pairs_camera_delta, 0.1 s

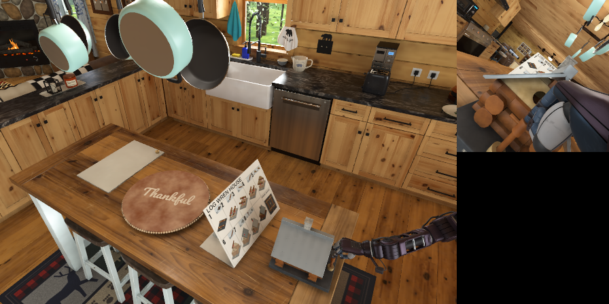R 427 419 1168, -49 61 62, -82 -57 -8, 0, tips 18 37 68, 14 42 105, 5 37 63, -8 34 55, -19 32 51. Base. Camera 2043, -1 -82 -58

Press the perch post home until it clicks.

position x=+3 y=+8 z=+6 rotation rx=-0.1 ry=+0.4 rz=-0.4 thumb thumb_x=+0 thumb_y=+0 thumb_z=+0 index index_x=+0 index_y=-2 index_z=-1 middle middle_x=+0 middle_y=+0 middle_z=+0 ring ring_x=+0 ring_y=+0 ring_z=+0 little little_x=+0 little_y=+0 little_z=+0
